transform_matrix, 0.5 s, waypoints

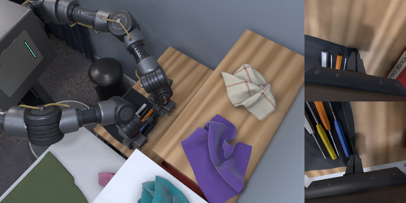R 618 -12 820, 0 0 -100, 98 -19 0, 2. L 657 171 821, 1 0 -100, 98 -19 1, 2. Base. Camera 857 -269 1842, -23 41 -88, 90 44 -3
right matrix: 0.192 0.981 0.003 0.618 0.981 -0.192 -0.003 -0.012 -0.003 0.004 -1.000 0.820; gripper: 0.002
left matrix: 0.193 0.981 0.008 0.657 0.981 -0.193 0.001 0.171 0.003 0.008 -1.000 0.821; gripper: 0.002
base: 0.000 0.000 0.000

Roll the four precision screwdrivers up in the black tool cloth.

right matrix: 0.192 0.978 0.076 0.601 0.981 -0.191 -0.012 -0.009 0.002 0.077 -0.997 0.838; gripper: 0.003
left matrix: 0.193 0.978 0.075 0.641 0.981 -0.192 -0.015 0.174 0.000 0.076 -0.997 0.837; gripper: 0.003
